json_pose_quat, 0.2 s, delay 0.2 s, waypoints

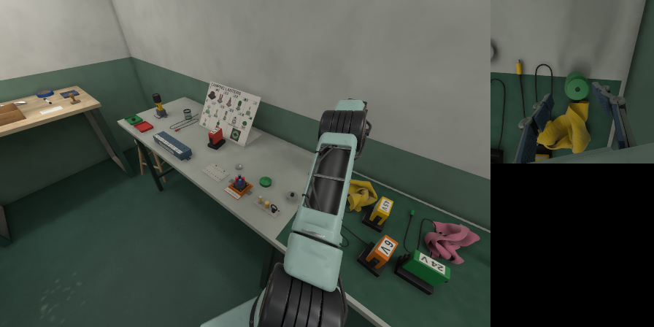R 455 -527 96, 0 -1 -100, 72 -70 1, 80. Base. Camera -3 103 691, 69 -28 -66, -38 -92 0
{"arm": {"position": [0.455, -0.527, 0.096], "rotation": [0.005, 0.921, 0.390, -0.001], "gripper": 0.080}, "base": [0.000, 0.000, 0.000]}

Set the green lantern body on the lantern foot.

{"arm": {"position": [0.463, -0.536, 0.059], "rotation": [0.007, 0.922, 0.387, -0.001]}}
